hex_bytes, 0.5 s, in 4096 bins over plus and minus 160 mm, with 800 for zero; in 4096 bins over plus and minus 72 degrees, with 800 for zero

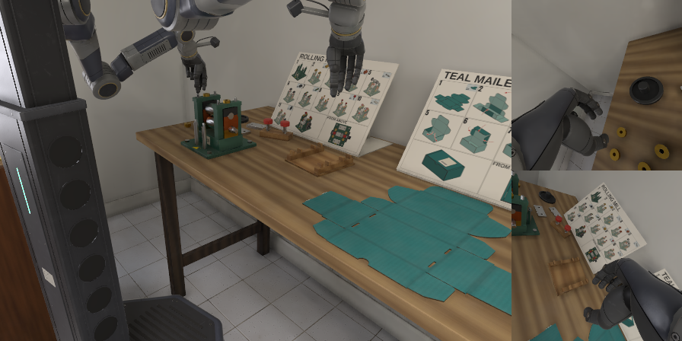R 183 164 833, 0 100 0, 27 0 96, 44, tips 15 17 124, 22 76 126, 4 76 126, -13 76 121, -27 78 109. L -208 268 1349, 0 100 -1, -12 -1 -99, 34, tips 15 -23 124, 24 -72 126, 6 -72 125, -10 -40 66, -21 -39 60. Base. Camera 411, 0 41 91, 100 0 0

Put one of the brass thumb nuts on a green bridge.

8008008008008008008BD8008008008008008008008008008008008008008008007DC7C9C138058017ECA277FF80C7FE800800800800800800800800800800800800800800800
